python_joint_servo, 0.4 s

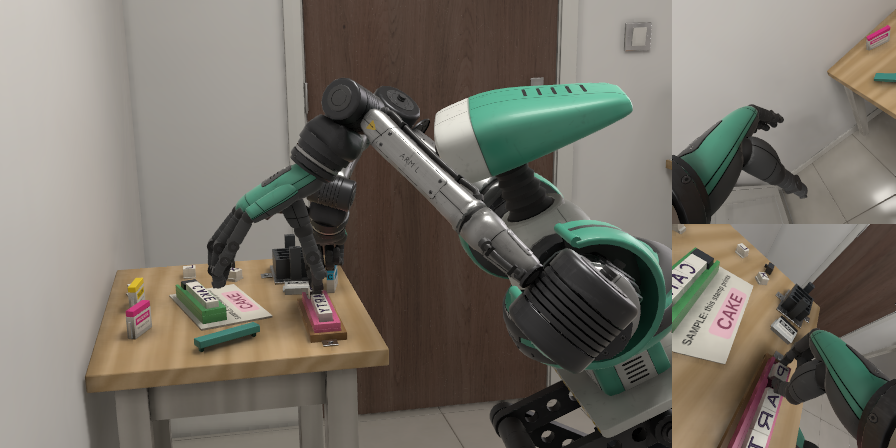R joints 159 28 -116 113 109 -109 155, 487 -139 37, 1 -1 -100, 12 -99 1, 10, tips 15 29 124, 15 63 126, 6 45 63, -10 42 56, -22 42 51. L joints 150 67 -83 107 91 -95 38, 547 282 200, 0 1 -100, -100 1 0, 96, tips 15 12 123, 21 -106 124, 4 -106 125, -13 -107 122, -28 -104 102. Torso joints 46. Camera 508 1273 501, -4 -97 -24, -100 5 -3
right.servo_j([2.778, 0.480, -2.017, 1.980, 1.898, -1.901, 2.703])
right.gripper.move(0.010)
right.move_thumb(0.015, 0.029, 0.124)
right.move_index(0.015, 0.063, 0.126)
right.move_middle(0.006, 0.045, 0.063)
right.move_ring(-0.010, 0.042, 0.056)
right.move_little(-0.022, 0.042, 0.051)
left.servo_j([2.626, 1.176, -1.444, 1.862, 1.581, -1.664, 0.671])
left.gripper.move(0.096)
left.move_thumb(0.015, 0.012, 0.123)
left.move_index(0.021, -0.106, 0.124)
left.move_middle(0.004, -0.106, 0.125)
left.move_ring(-0.013, -0.107, 0.122)
left.move_little(-0.028, -0.104, 0.102)
torso.move(0.046)

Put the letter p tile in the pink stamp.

right.servo_j([2.776, 0.481, -2.016, 1.981, 1.900, -1.898, 2.703])
right.gripper.move(0.014)
right.move_thumb(0.015, 0.026, 0.124)
right.move_index(0.015, 0.067, 0.126)
right.move_middle(0.006, 0.044, 0.063)
right.move_little(-0.022, 0.042, 0.050)
left.servo_j([2.628, 1.175, -1.443, 1.860, 1.582, -1.665, 0.671])
